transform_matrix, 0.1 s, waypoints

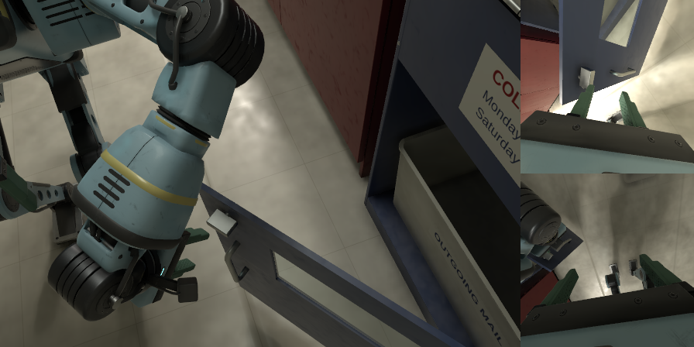R 491 87 777, 0 0 -100, 0 -100 0, 110. L 527 295 569, -34 49 -80, 45 -66 -59, 46. Camera 835 369 1223, -52 9 -85, 32 94 -10
right matrix: 1.000 0.000 0.000 0.491 0.000 -1.000 0.000 0.087 0.000 0.000 -1.000 0.777; gripper: 0.110
left matrix: 0.823 0.453 -0.342 0.527 0.567 -0.664 0.487 0.295 -0.006 -0.595 -0.804 0.569; gripper: 0.046

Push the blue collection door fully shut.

left matrix: 0.828 0.449 -0.335 0.500 0.560 -0.675 0.481 0.340 -0.010 -0.586 -0.810 0.572
